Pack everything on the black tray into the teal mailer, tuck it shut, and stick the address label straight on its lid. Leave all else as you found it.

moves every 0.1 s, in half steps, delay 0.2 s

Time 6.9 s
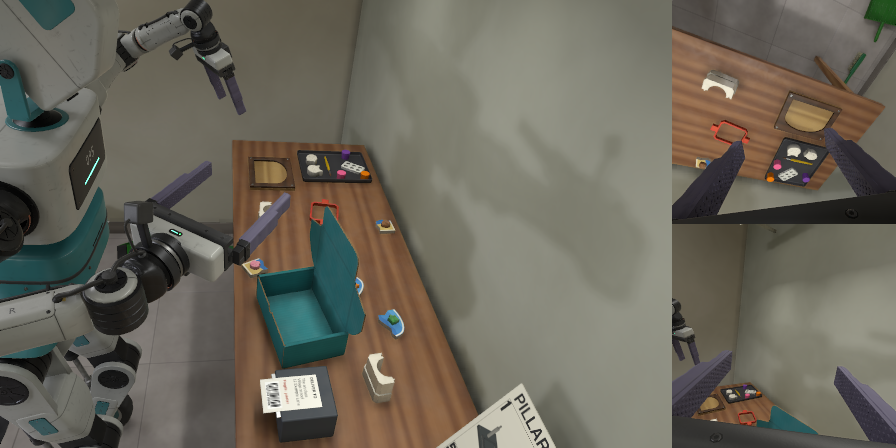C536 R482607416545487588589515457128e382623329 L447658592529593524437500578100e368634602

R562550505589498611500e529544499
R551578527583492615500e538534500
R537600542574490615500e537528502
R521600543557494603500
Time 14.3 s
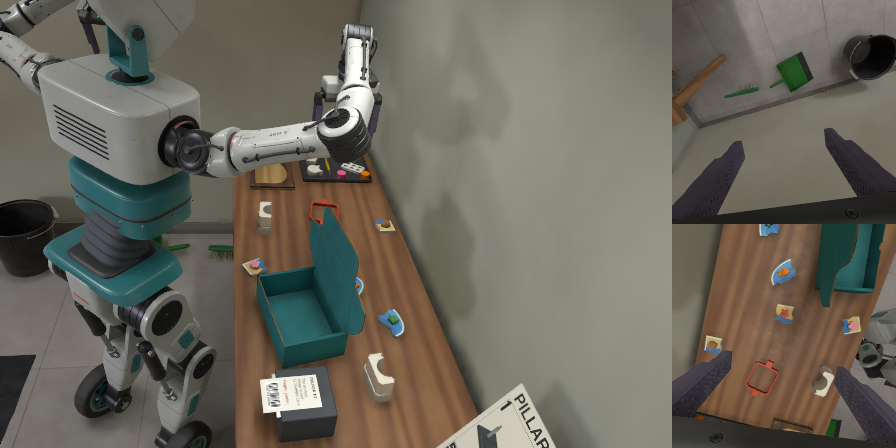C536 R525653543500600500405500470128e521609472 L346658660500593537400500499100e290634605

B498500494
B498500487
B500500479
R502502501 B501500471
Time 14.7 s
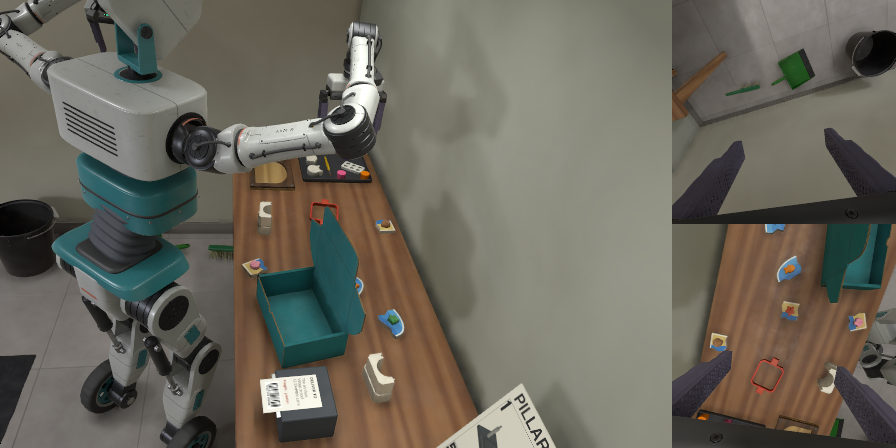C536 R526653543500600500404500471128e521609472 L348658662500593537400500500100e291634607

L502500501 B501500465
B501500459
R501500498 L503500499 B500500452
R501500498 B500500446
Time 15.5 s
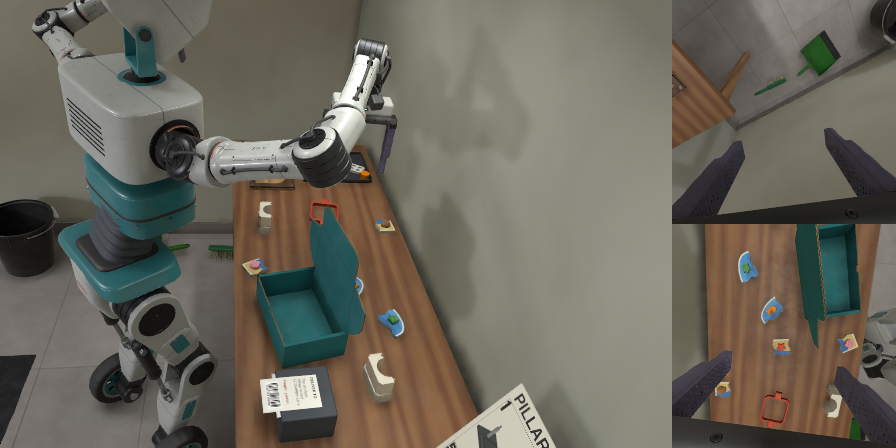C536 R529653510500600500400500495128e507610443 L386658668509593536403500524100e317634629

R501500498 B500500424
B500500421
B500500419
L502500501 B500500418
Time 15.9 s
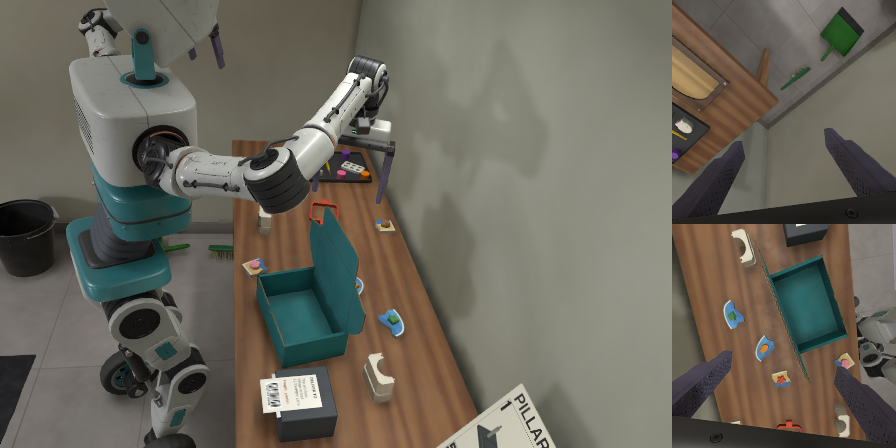C536 R525653481500600500401500517128e489610420 L419658667517593533411500545100e344634644

L502500501500502500500 B500500417
B500500417
B500500417
B500500418
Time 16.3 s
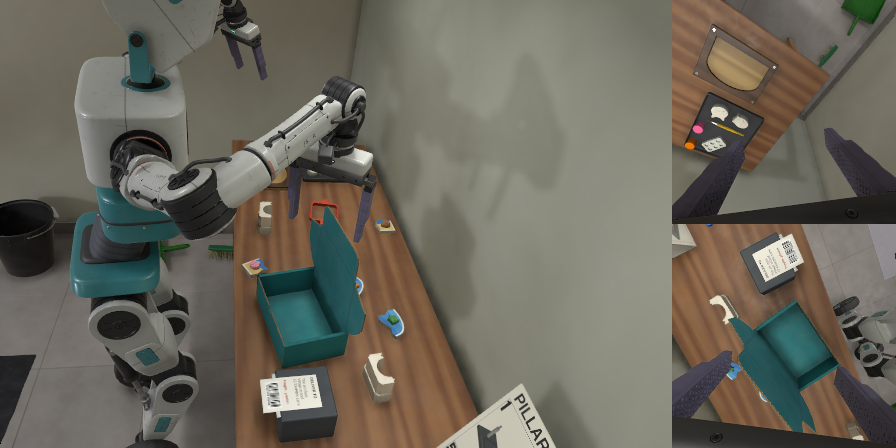C536 R513653450500600500409500541128e462610399 L457658656524593528425500566100e378634652

B500500420
B500500422
B500500425
B500500428
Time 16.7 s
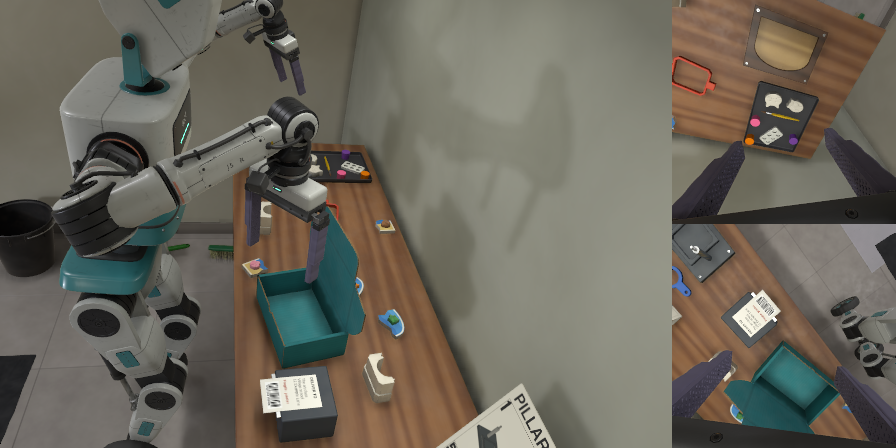C536 R493653423500600500422500563128e432610386 L490658636531593521444500583100e413634652

B500500432
B500500437
L497500501 B500500442
B500500447
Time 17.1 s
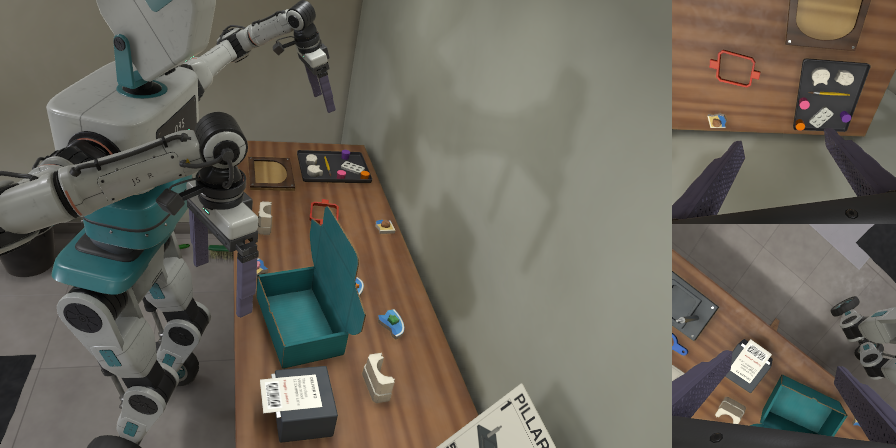C536 R470653403500600500438500578128e402610381 L514658612534593514463500593100e443634645

R502500501 B500500453
B500500459
B500500466
B500500473
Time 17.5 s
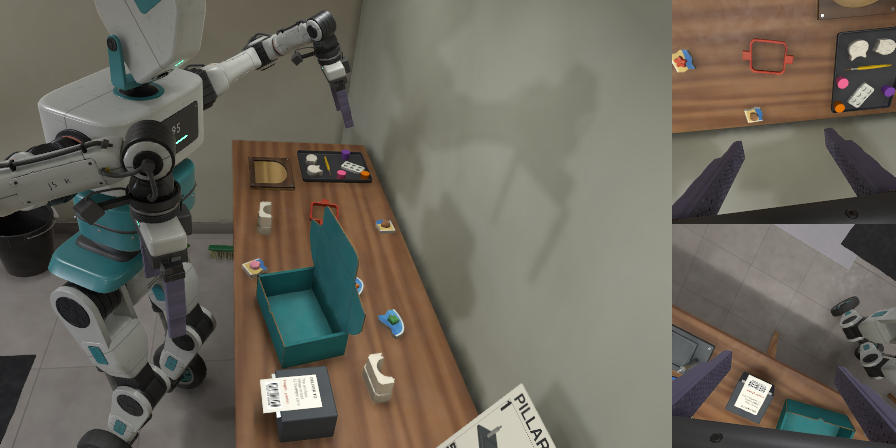C536 R451653392500600500451500587128e381610382 L528658592536593508479500598100e463634636

L499500502 B500500480
R502500501 B500500487
L499500502500498500500 B500500494
hold
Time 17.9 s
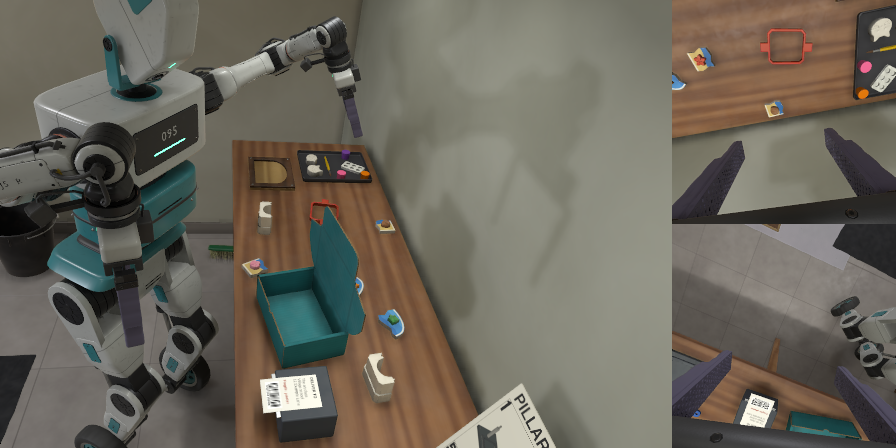C536 R440653388500600500459500591128e369610384 L535658580537593505488500599100e473634629

R502500501500498500500
hold
hold
hold
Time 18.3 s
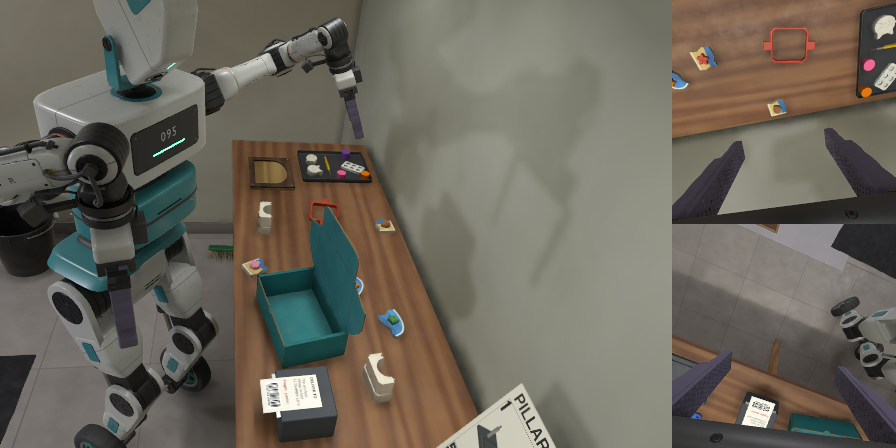C536 R439653388500600500460500591128e368610384 L535658579537593505488500599100e474634628

L498510513502506501460
L495520529503514504460
L494532546504524506460
L491542556504530506500
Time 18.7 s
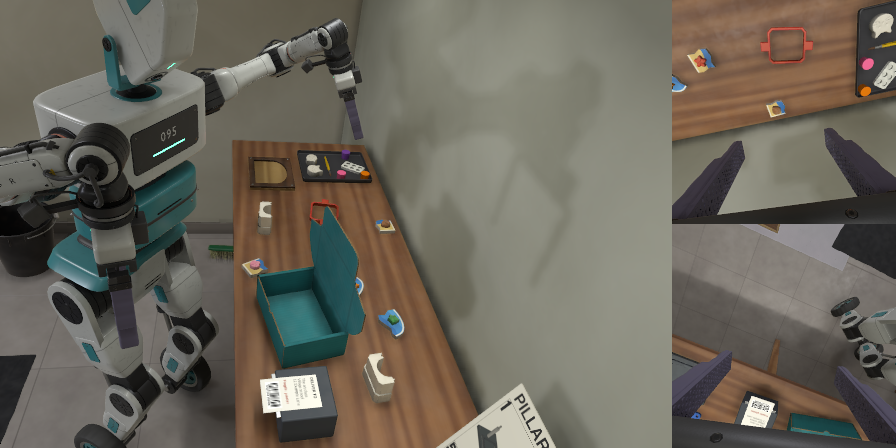C536 R440653388500600500459500591128e368610384 L535659580537593504491499600100e474635629

L490546562505532507460
L490546566505534507460
L490548566505534507466
L489548566507534508500
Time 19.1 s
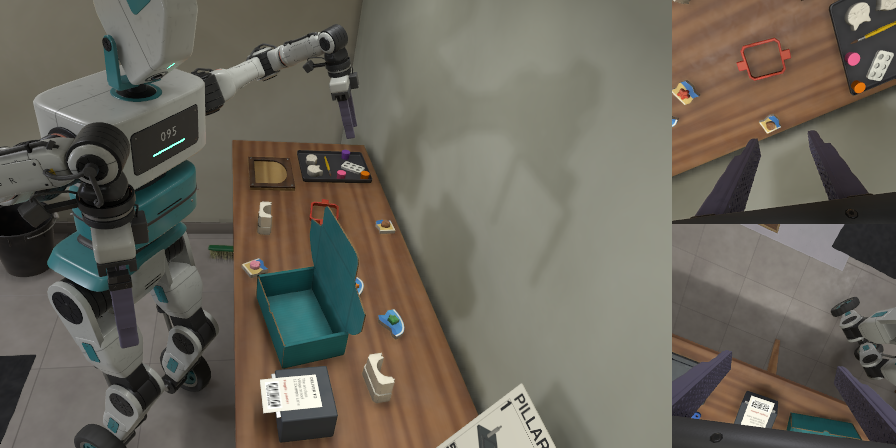C536 R440653388500600500459500591128e368610384 L533669595531595499517496598060e461643636

L489548566507534508500
L490546566507534508500e468518507
L490546568507534508500e473516505
L490548566505534507500e479512503
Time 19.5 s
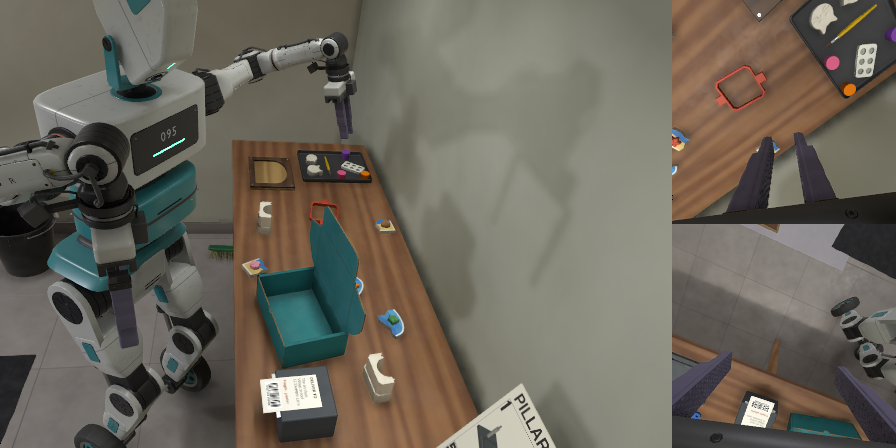C536 R439653388500600500459500591128e368610384 L531680609525597496542493590026e452647638

L490548566505534507500
L490546568507534508500
L488548567507536508500
L490548568507536508500
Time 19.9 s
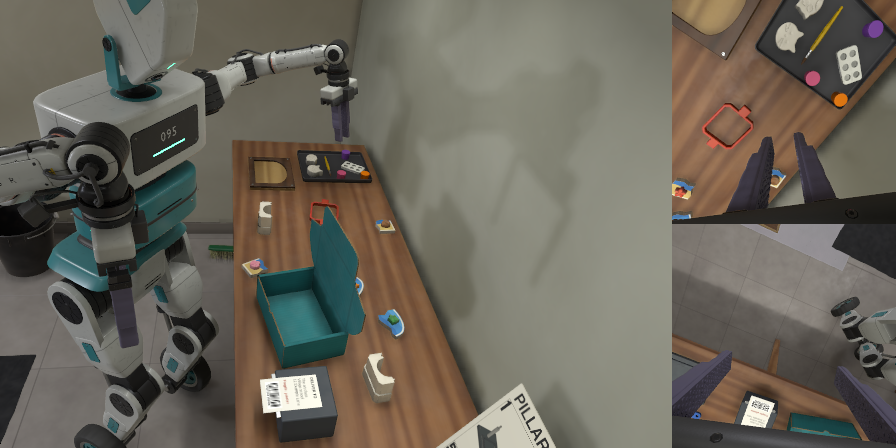C536 R440653388500600500459500591128e368610384 L529689622519598494562493578026e448649639

L490548568507534508500
L490546566505534507500
L490546568505534507500e503500499
L490546568508534506500e507500499
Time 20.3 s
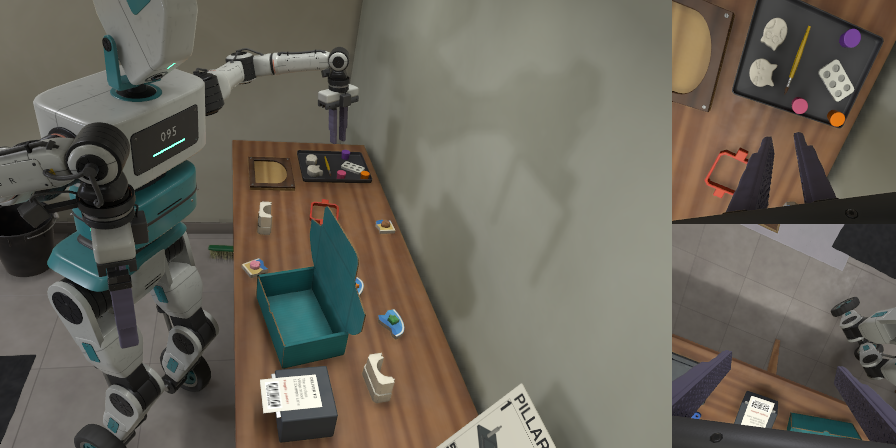C536 R440653388500600500459500591128e368610384 L527700637511599495580494559026e446648639

L490546568508534506500e512496499
L490548568507534508500e517494497
L492554563505532507500e524496496
L494558555506528505500
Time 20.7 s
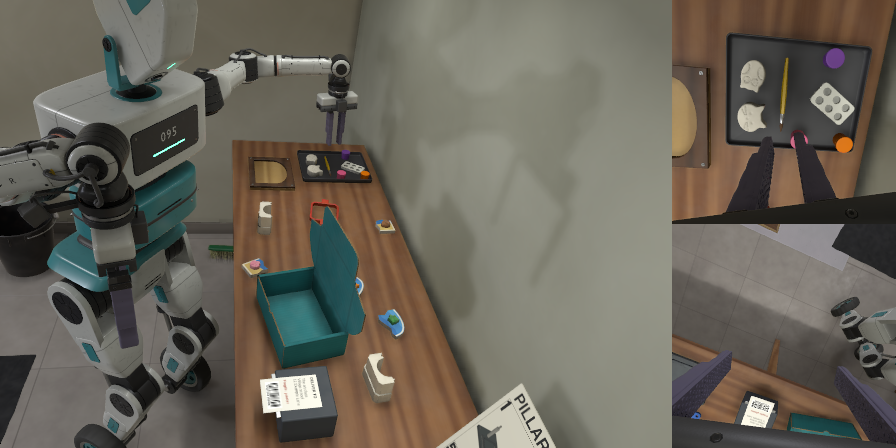C536 R439653388500600500459500591128e368610384 L525710652504600497593497536026e448647639

L496552536505520503500
L499540517
L499522506
hold
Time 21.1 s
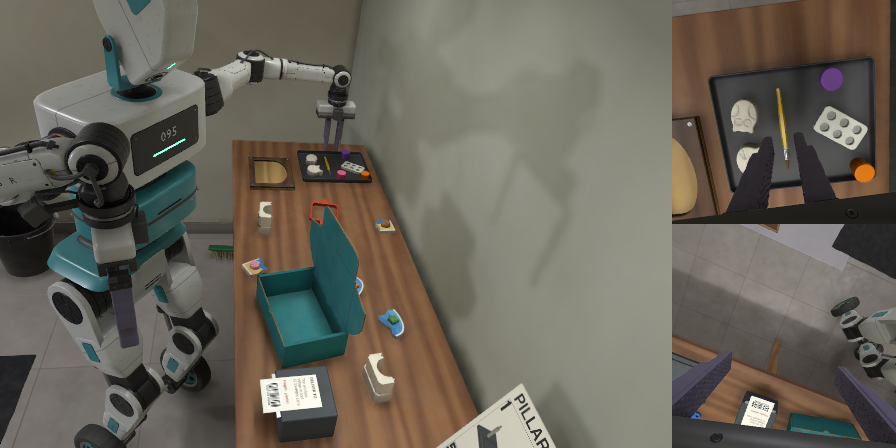C536 R440653388500600500459500591128e368610384 L524722662500600500598500519026e453646638

L500500500500500500500
hold
hold
L500520496500502500500
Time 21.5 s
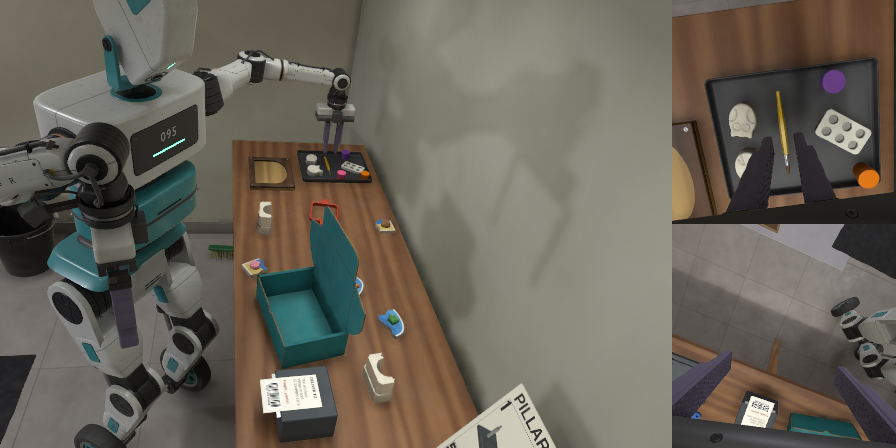C536 R439653388500600500459500591128e368610384 L523723662500600500598500519026e453646638

L500540491
L499552488500502500500
L501552489500504500500
L501544494
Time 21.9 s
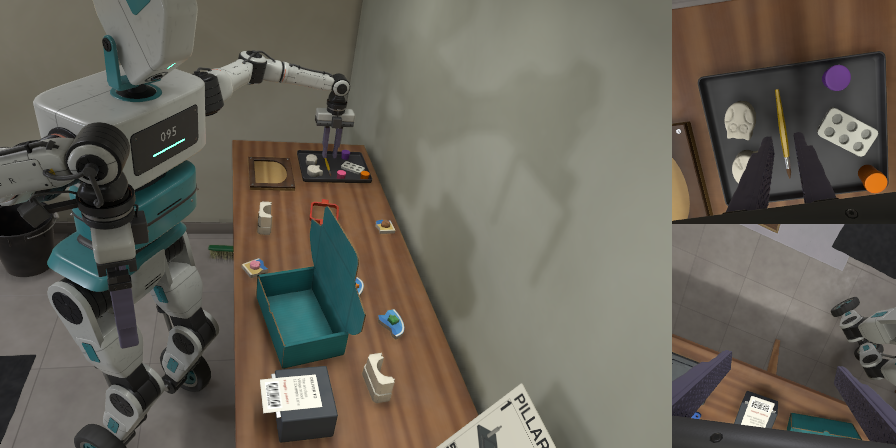C536 R440653388500600500459500591128e368610384 L523731661500600500598500518026e454646638

L500534500
L499518502
hold
hold
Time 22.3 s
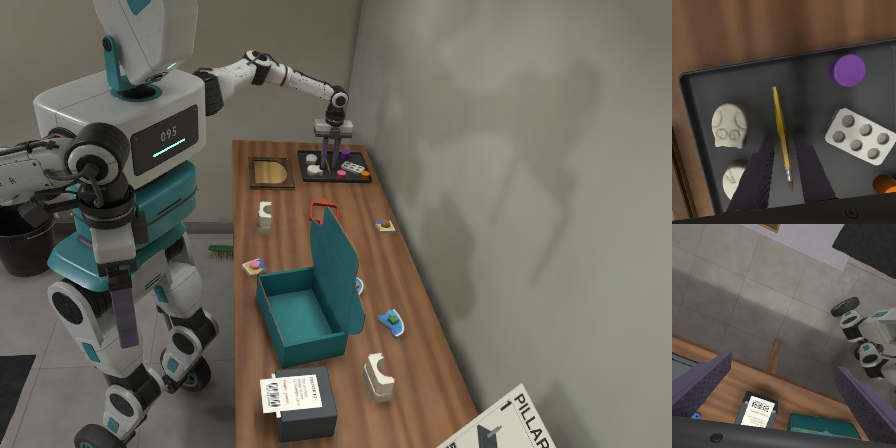C536 R440653388500600500459500591128e368610384 L523738660500600500599500516026e456646637

L500500500500500500496
hold
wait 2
L500500500500500500496
L500500500500500500496
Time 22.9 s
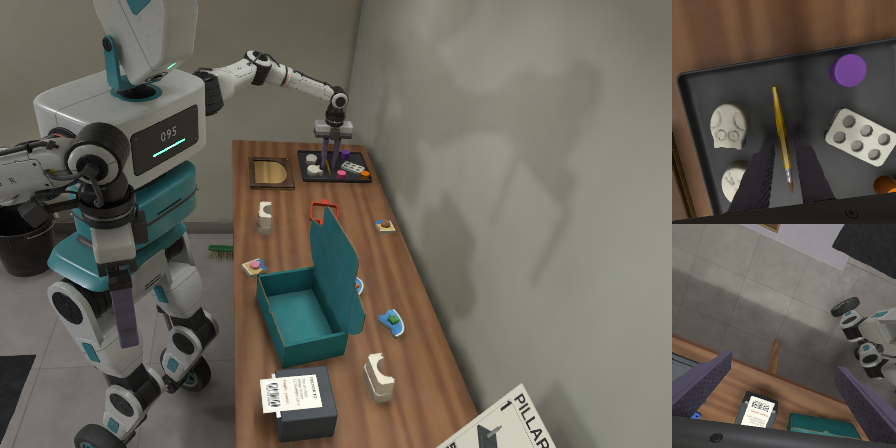C536 R440653388500600500459500591128e368610384 L523738660500600500599500516022e456646637

L500500500500500500496
L500500500500500500496
L500500500500500500496
L500500500500500500496
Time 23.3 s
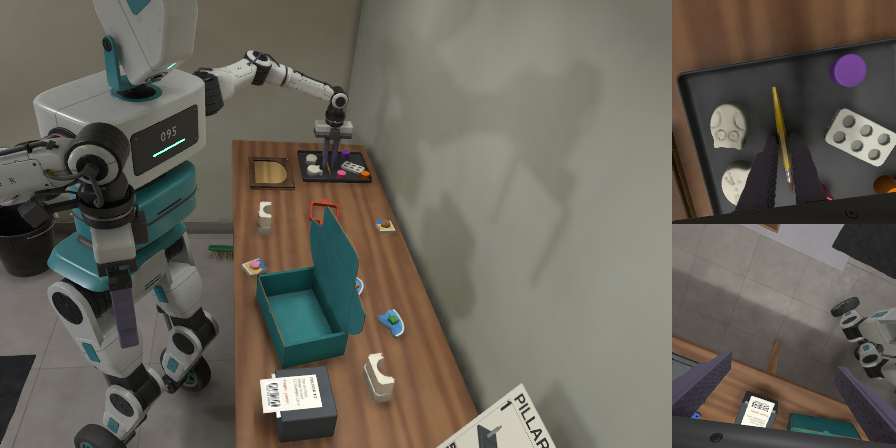C536 R440653388500600500459500591128e368610384 L523738660500600500599500516014e456646637

L500500500500500500497
L500500500500500500497
hold
hold
hold
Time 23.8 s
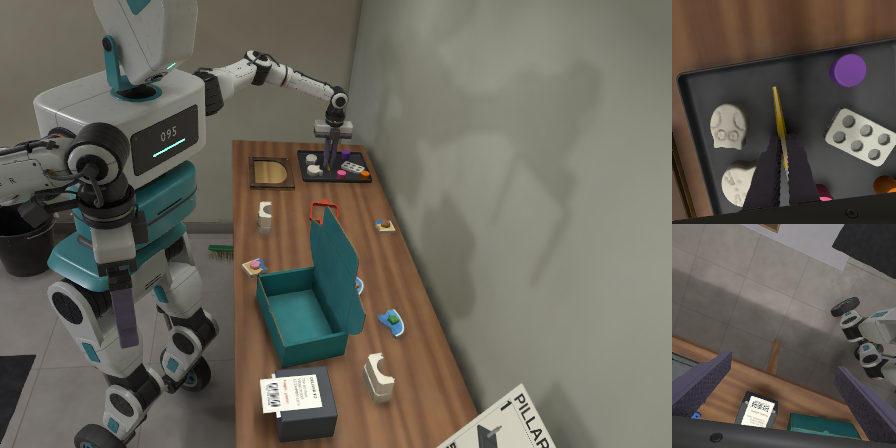C536 R440653388500600500459500591128e368610384 L523738660500600500599500516008e456646637

hold
L501478498
L499454497
L498428495e475508506
L495414487
L488424456500498500500
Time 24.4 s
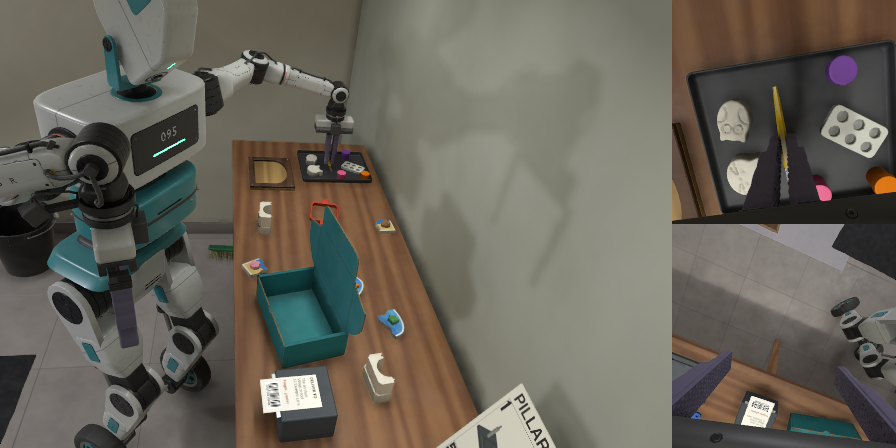C536 R440653388500600500459500591128e368610384 L523729659500600500599500516008e453647638

L478448425
L471472407500496500500
L471492398e465512503
L471502393499496502500
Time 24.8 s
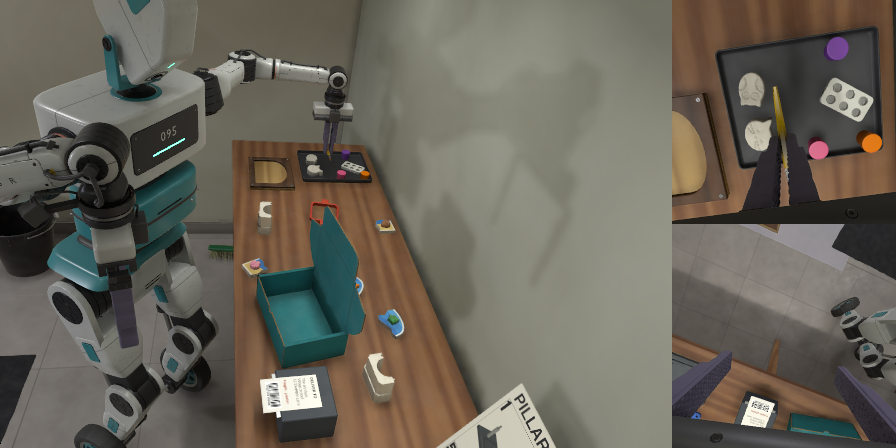C536 R439653388500600500459500591128e368610384 L520717648501600501598499517008e446648639

L469502392
L468502391497498501500
L469502392497498501500e496506500
L469502392496496503500e507506499
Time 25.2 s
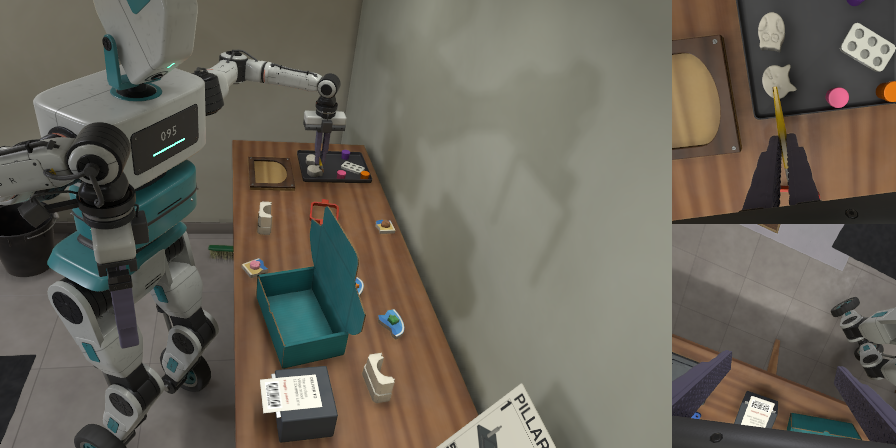C536 R440653388500600500459500591128e368609384 L513716623501600502598499520008e439649640

L469502392496496503500e516500499
L469502392e525494499
L469502392497498501500e535492497
L469502392497496501500e545488495
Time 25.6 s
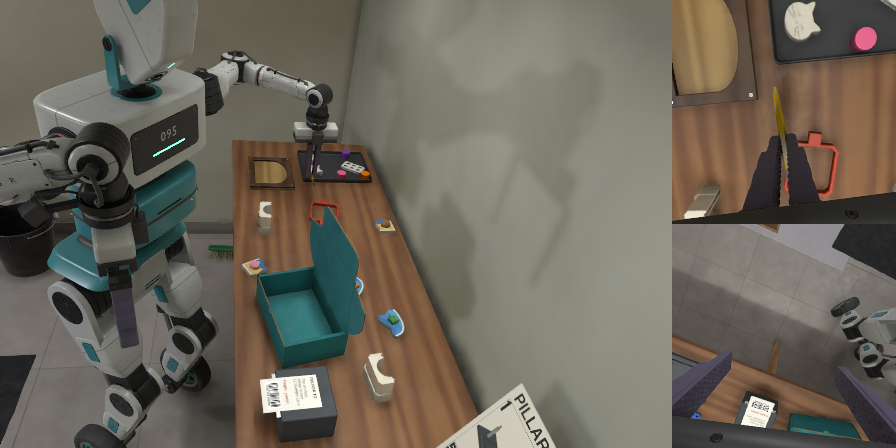C536 R440653388500600500459500591128e368609384 L507716603501600501597499522008e441649640

L469502394e555486491
L470500395499498502500e571482485
L472500396497496501500
L470500395497496501500
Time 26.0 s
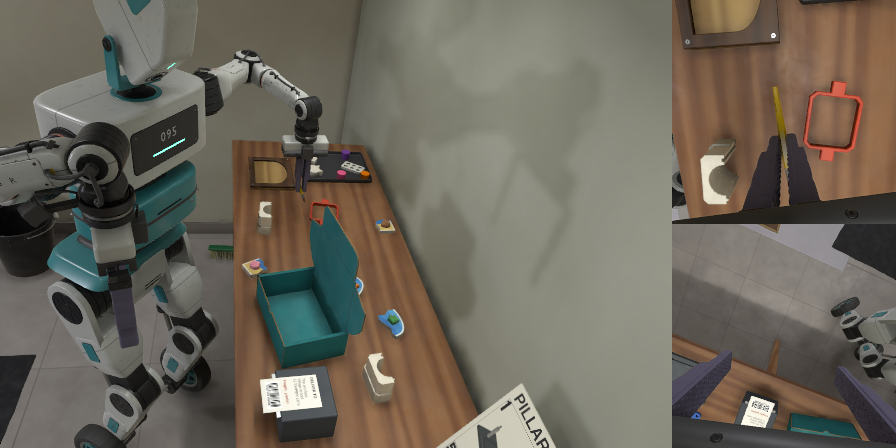C536 R440653388500600500459500591128e368610384 L500717580500600501597499524008e450647638

L469500394
L470500395499498502500
L472500396497496501500
L472500396497496501500e602468411
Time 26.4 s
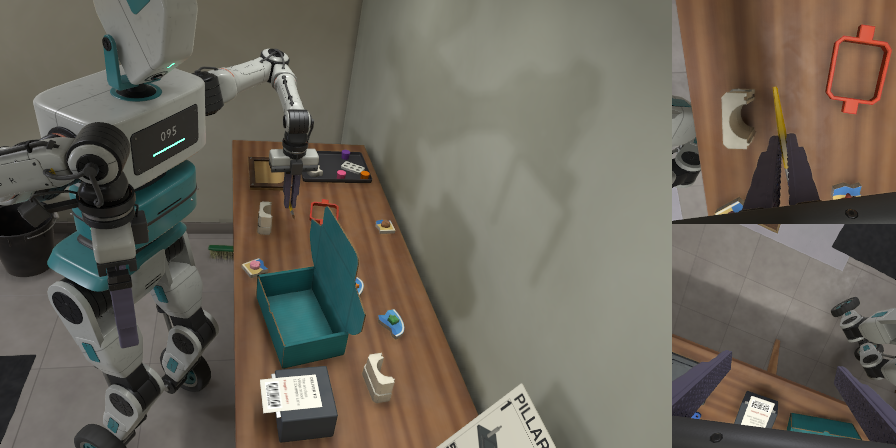C536 R440653388500600500459500591128e368609384 L493717555500600501596500527008e477639627

L472500396498496499500e598468392
L477500394498496499500e587472382
L483498392497496501500
L492498392
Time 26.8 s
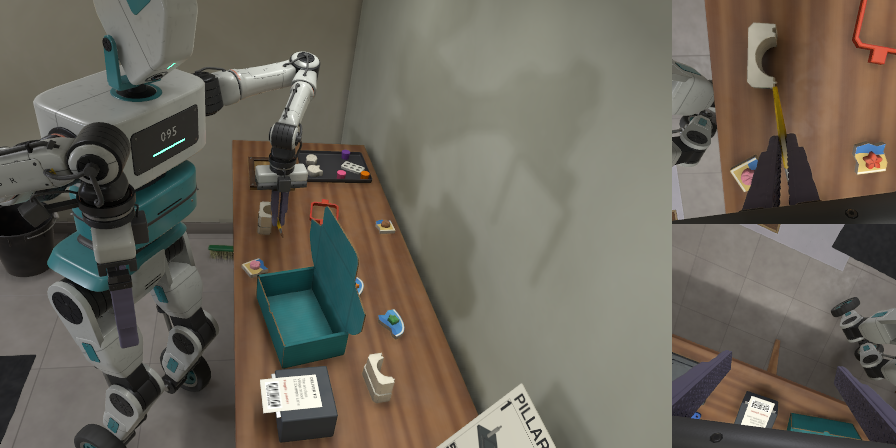C536 R440653388500600500459500591128e368610384 L487717535501600501596499529008e494633610

L498500393497496501500
L507500393
L514500391498498499500e520496392
L522500393500496500500e512498400
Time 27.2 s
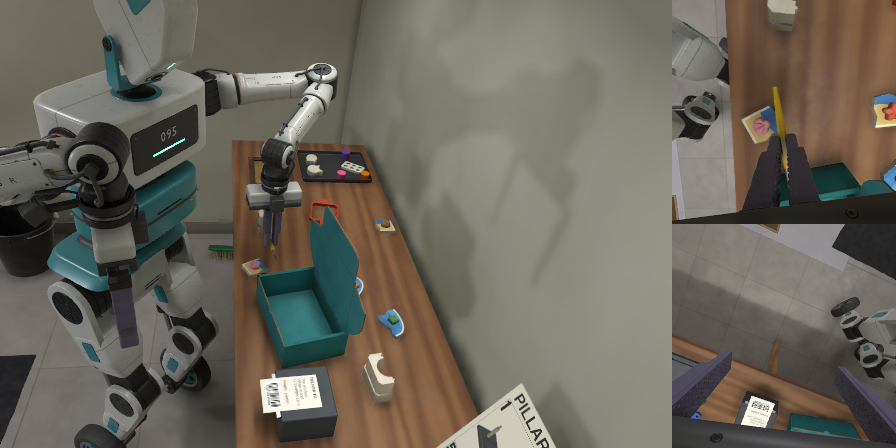C536 R440653388500600500459500591128e368610384 L486717509500600501595500532008e509631578

L529500397e505502407
L533500398498498499500
L535500399496498498500
L535500404498498499500
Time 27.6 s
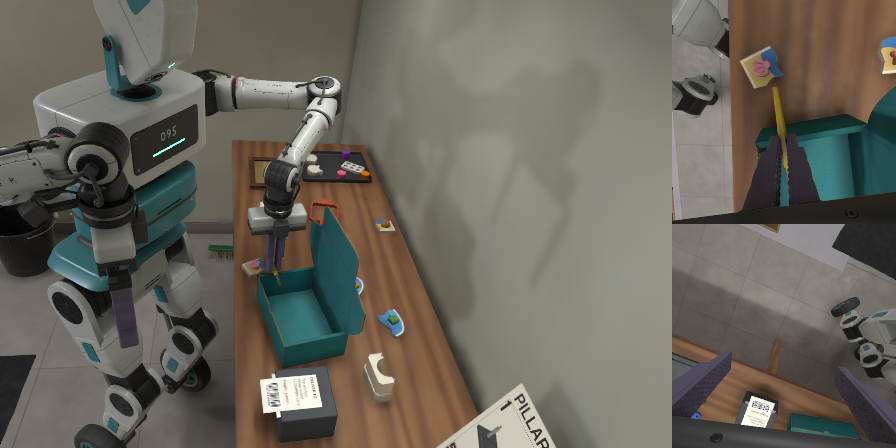C536 R440653388500600500459500591128e368609384 L491717486500600501594500534008e510631555

L531500411498498499500
L526500431498498499500
L518500453498498499500
L511498477
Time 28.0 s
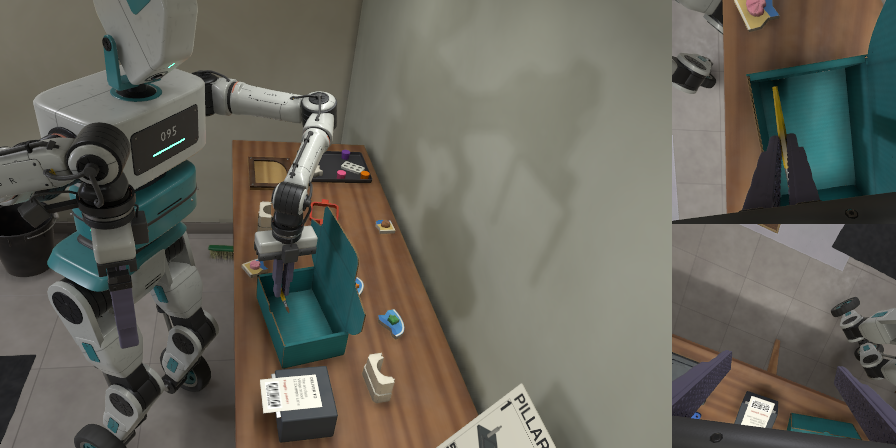C536 R440653388500600500459500591128e368609384 L497717467499600501593500536008e507634539

hold
hold
hold
hold
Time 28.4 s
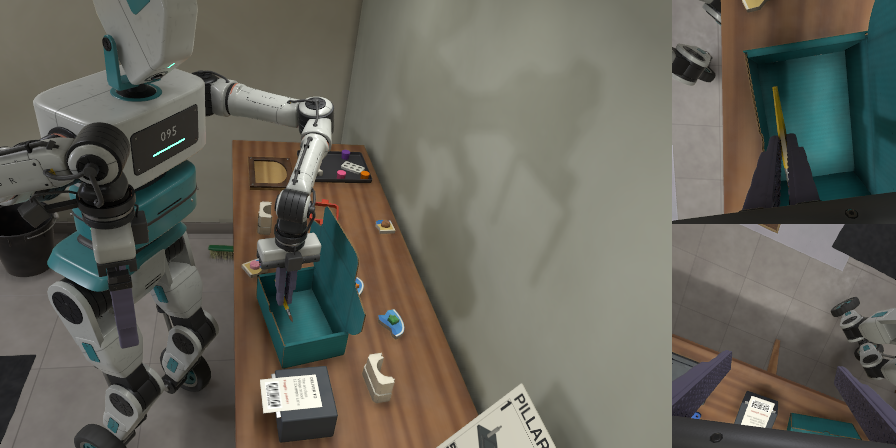C536 R440653388500600500459500591128e368610384 L498716464500600500593500536008e506635537

L502518501
L500540500e499512497
L500562500
L500570500
